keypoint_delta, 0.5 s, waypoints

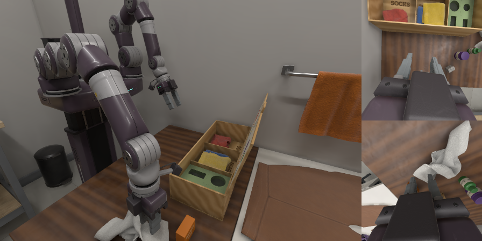R -84 430 303, 0 100 0, -74 0 67, 32. L -30 279 812, 40 88 -28, -58 1 -81, 49. Base. Camera 532, 0 41 91, 100 1 0

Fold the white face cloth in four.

R504502499501499500501499500 L485500512505498497505498497 B500500500
